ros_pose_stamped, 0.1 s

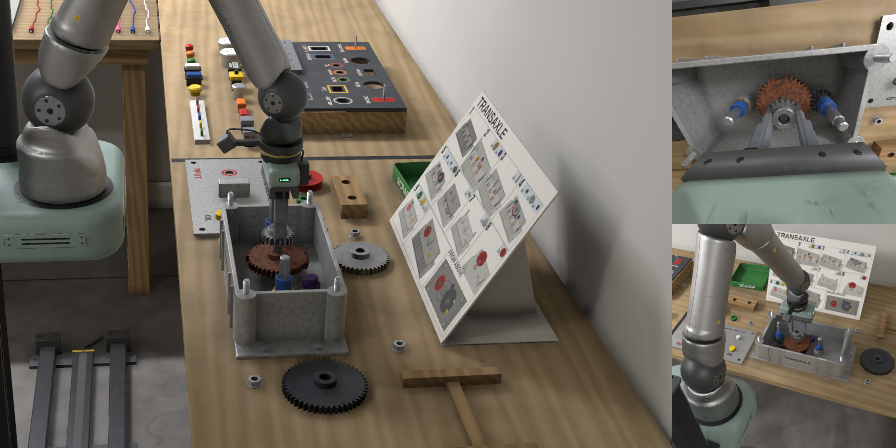R 389 -153 116, 0 0 -100, 0 100 0, 33. Camera 173 -1766 957, 17 87 -46, 99 -16 6
pose: {position: {x: 0.3892, y: -0.1526, z: 0.1158}, orientation: {x: -0.002, y: 1.000, z: -0.001, w: 0.002}}
gripper: {position: 0.0332}

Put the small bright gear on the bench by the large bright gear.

pose: {position: {x: 0.3969, y: -0.1535, z: 0.1423}, orientation: {x: -0.003, y: 1.000, z: -0.001, w: 0.002}}
gripper: {position: 0.0003}
